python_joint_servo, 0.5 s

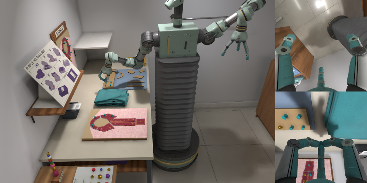R joints -36 10 84 126 82 -134 21, -45 -604 124, -1 -34 -94, 85 -49 17, 7, tips 0 -13 132, 12 5 132, -8 5 130. L joints -4 127 25 125 -80 99 -79, 308 331 481, 0 0 -100, 0 -100 0, 142, tips 0 82 147, 71 -41 147, -71 -41 147. Torso joints 481. Base. Camera 1600 -279 1073, -84 -2 -55, 1 100 -5
right.servo_j([-0.626, 0.174, 1.474, 2.191, 1.438, -2.339, 0.365])
right.gripper.move(0.007)
right.move_thumb(0.000, -0.013, 0.132)
right.move_index(0.012, 0.005, 0.132)
right.move_middle(-0.008, 0.005, 0.130)
left.servo_j([-0.076, 2.224, 0.428, 2.179, -1.389, 1.727, -1.371])
left.gripper.move(0.142)
left.move_thumb(0.000, 0.082, 0.147)
left.move_index(0.071, -0.041, 0.147)
left.move_middle(-0.071, -0.041, 0.147)
torso.move(0.481)
base.move(0.000, 0.000, 0.000)

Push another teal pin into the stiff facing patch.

right.servo_j([-0.624, 0.566, 0.974, 2.163, 1.583, -2.434, 1.072])
right.gripper.move(0.000)
right.move_thumb(0.000, 0.001, 0.121)
right.move_index(-0.008, -0.006, 0.114)
right.move_middle(0.007, -0.005, 0.117)
left.servo_j([-0.075, 2.225, 0.428, 2.177, -1.389, 1.729, -1.373])
